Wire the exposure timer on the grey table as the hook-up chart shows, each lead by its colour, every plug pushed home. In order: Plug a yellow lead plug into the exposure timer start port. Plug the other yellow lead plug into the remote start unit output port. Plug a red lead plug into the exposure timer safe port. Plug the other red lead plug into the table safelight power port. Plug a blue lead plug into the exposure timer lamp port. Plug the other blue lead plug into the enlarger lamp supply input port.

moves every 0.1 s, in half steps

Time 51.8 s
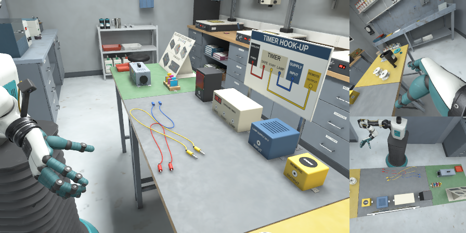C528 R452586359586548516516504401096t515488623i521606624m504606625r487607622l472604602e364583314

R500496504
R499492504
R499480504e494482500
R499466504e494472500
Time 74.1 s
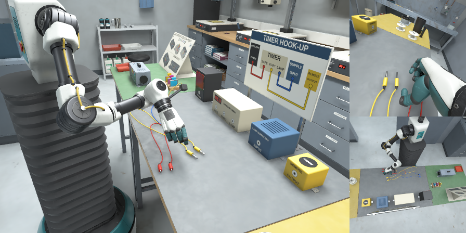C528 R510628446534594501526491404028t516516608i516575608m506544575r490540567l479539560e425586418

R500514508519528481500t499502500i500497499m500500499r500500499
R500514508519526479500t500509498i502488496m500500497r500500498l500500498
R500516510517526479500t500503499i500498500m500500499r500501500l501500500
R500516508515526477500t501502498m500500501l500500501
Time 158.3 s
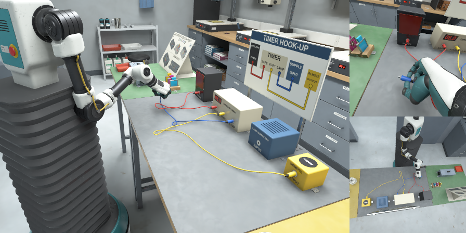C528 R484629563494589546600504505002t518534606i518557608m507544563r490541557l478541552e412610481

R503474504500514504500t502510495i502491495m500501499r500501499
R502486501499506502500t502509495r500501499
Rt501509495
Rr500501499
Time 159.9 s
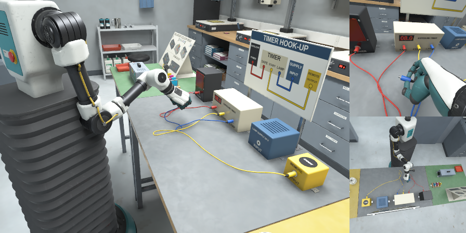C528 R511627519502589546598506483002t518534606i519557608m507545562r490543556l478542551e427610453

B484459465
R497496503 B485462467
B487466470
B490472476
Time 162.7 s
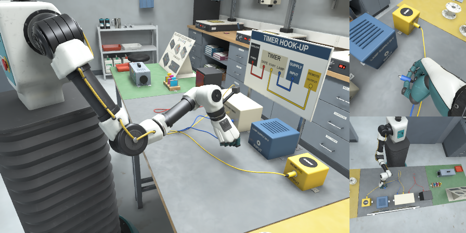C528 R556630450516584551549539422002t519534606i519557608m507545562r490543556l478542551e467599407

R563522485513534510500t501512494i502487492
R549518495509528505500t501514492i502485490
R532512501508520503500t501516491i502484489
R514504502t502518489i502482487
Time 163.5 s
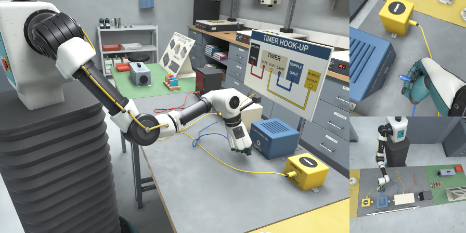C528 R568635448522581555529548417002t519535606i518557608m507546562r490543555l478543550e474594413

Rm500500501l500499500
hold
hold
hold
R510496503
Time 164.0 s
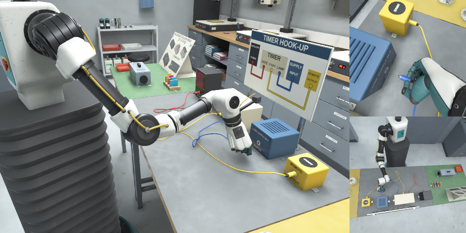C528 R568635448522581554530548417002t519535606i519557608m507546563r489543555l477542550e474594413

R521496507500502498500
R531496510503502496500
R531498510
R525496508
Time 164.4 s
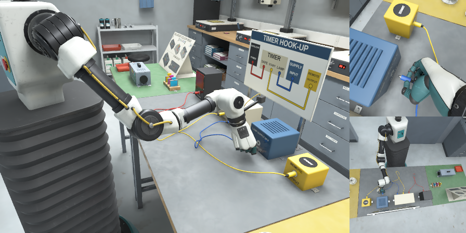C528 R574635450523580555530548418002t519535606i519557608m507546563r489543555l477542550e478592417

R514496504
R506496503
hold
R498494502500500498500
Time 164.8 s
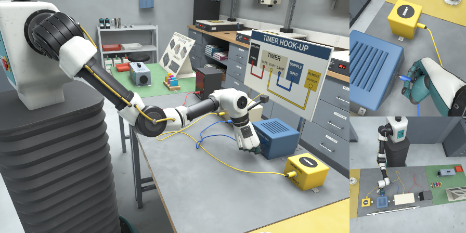C528 R576635450524580555530548418002t519535606i519557608m507546563r489543555l477542550e479590419

R496496499
hold
R500496500
R504496503500502498500
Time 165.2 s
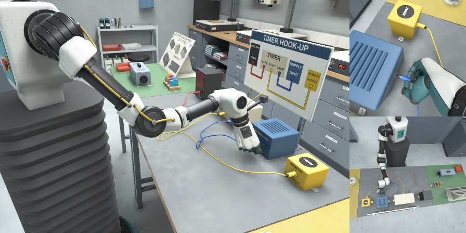C528 R576635450524580555530548418002t519535606i519557608m507546563r489543555l477542550e479591419

R507494505
R507494505500502500500
R509492505500502500500
R509492507
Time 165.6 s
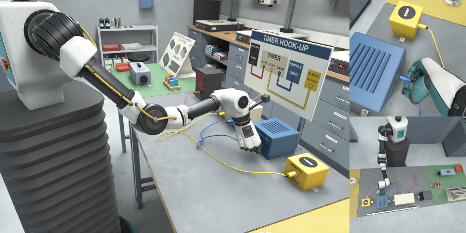C528 R578635451525580555529548417002t518535605i519557608m507546563r489543555l477542550e480589421

R511492510500504498500t501510495i502488492r500500501l501500501
R511492510t502512495i503486491
R513492510500504500500t502514493i503484489
R515492510500504500500t503516491i504483488
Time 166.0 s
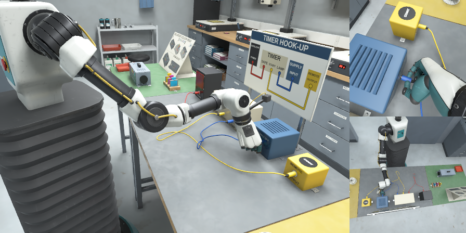C528 R579635451526580554527548416002t517535605i518557608m507546563r490543556l478542551e481588423

R516492512t503518490i504481486
R518492513500502498500t504519490i505480486
R514492512
hold
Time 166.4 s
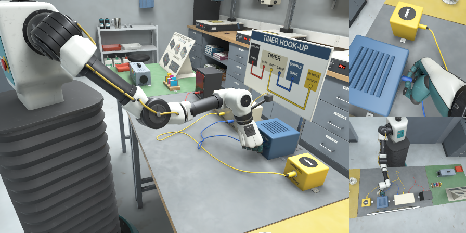C528 R580635452527580553524548416001t516535605i518558608m507546563r490543556l478542551e483586426

Rt504519489
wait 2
R505492507500496498500t502510495i502489494
R499494504500492498500t501500500i500499500
R496496501500492498500t500497501i500502500
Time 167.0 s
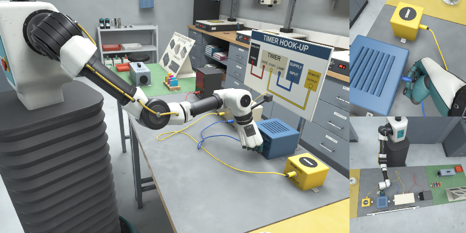C528 R580635452527580554526548416002t516535605i518558608m507546563r490543556l478542551e482587425

R494498499500494500500t500495501i499503500
R494498499500496500500t500489500i499510499m500499503r500499502l500499501
R490496497t499484501i498518499m500498507r500498506l500500503
R482484487t500489501i498515499m500498507r500499504l500499503
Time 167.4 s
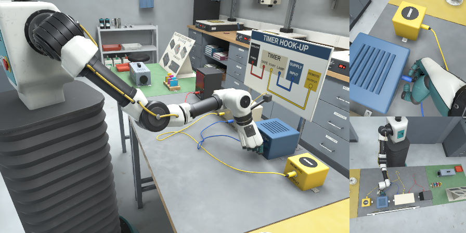C528 R580635452525580555529548417018t515524606i517569607m507544566r490542558l478541552e482588423

R469472475498498498500i499507500m500499507r501497504l501498506
R454460471495496491500t501499500i500500501r500498504
R435456471490494484500m499500503r500499505l500500503
R419454474487492476500i500499500l500500502
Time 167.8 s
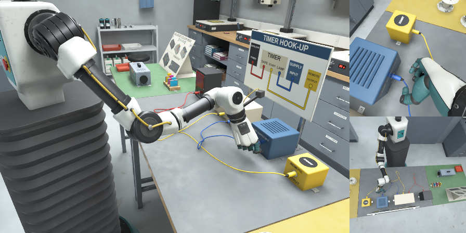C528 R572629447528580552533543416026t516519607i516576608m506543573r490540564l478539558e475594412

R408460479484490471500m500500501l501500501
R406468481484488469500
R408472481486488470500
R427480486489492474500
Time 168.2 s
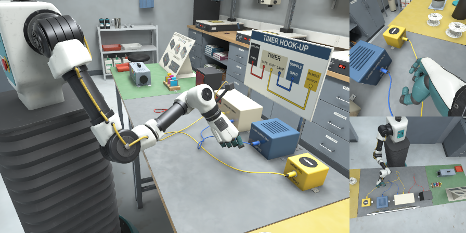C528 R554622442541578547546526415026t516518607i516576608m506543574r490540566l479539559e459601397

R449486491494494483500
R474494498497496492500
R490496501499498496500
hold
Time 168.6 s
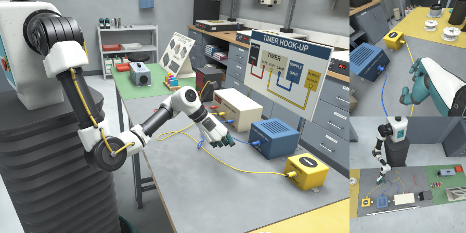C528 R548621440546576546550520416026t516518607i516576608m506543574r490540566l479539559e452603393

hold
hold
hold
hold
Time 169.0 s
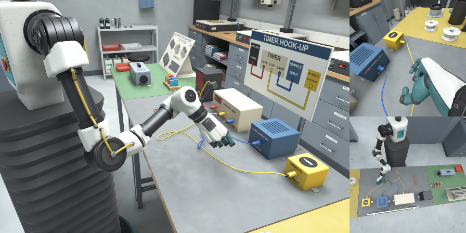C528 R548621440546576546550520416026t516518607i516576608m506543574r490540566l479539559e452603393

R500498502
hold
hold
hold
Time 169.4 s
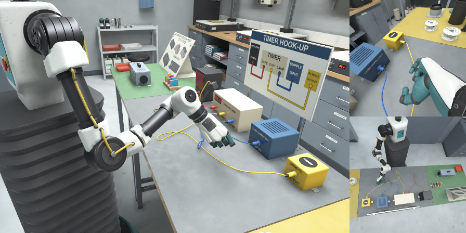C528 R548621440546576546550520416026t516518607i516576608m506543574r490540566l479539559e452603393

hold
hold
hold
hold
hold
hold
hold
hold
hold
R500496502
done
